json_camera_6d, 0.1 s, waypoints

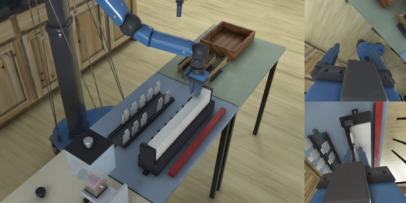R 201 -44 1655, 0 76 65, 82 38 -43, 23. L 167 -558 2180, 0 76 65, -11 65 -75, 94. Base. Camera 1202, 0 -76 -65
{"right": {"position": [0.201, -0.044, 1.655], "rotation": [0.575, -0.532, 0.622, 0.818, 0.376, -0.435], "gripper": 0.023}, "left": {"position": [0.167, -0.558, 2.180], "rotation": [0.994, 0.075, -0.080, -0.110, 0.649, -0.753], "gripper": 0.094}, "base": [0.000, 0.000, 0.000]}

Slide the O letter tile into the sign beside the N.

{"right": {"position": [0.200, -0.045, 1.655], "rotation": [0.574, -0.536, 0.619, 0.819, 0.376, -0.434], "gripper": 0.032}, "left": {"position": [0.167, -0.558, 2.180], "rotation": [0.994, 0.075, -0.081, -0.110, 0.649, -0.753], "gripper": 0.094}, "base": [0.000, 0.000, 0.000]}
